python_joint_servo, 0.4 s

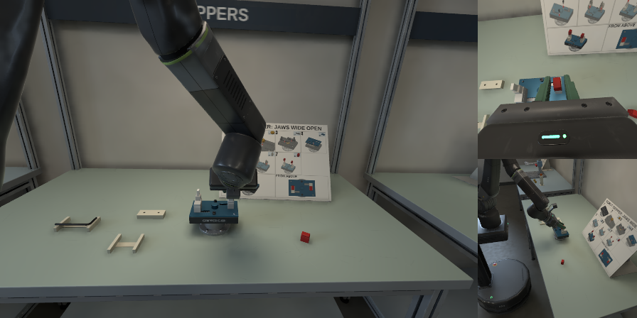R joints 39 39 94 80 33 71, 548 -259 124, 77 6 -64, 8 -100 -1, 26. Torso joints 497. Base. Camera -1 -278 396, 95 0 -32, 1 -100 4
arm.servo_j([0.683, 0.672, 1.640, 1.394, 0.572, 1.237])
arm.gripper.move(0.026)
torso.move(0.497)
base.move(0.000, 0.000, 0.000)

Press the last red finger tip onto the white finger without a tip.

arm.servo_j([0.674, 0.620, 1.643, 1.318, 0.571, 1.327])
arm.gripper.move(0.040)
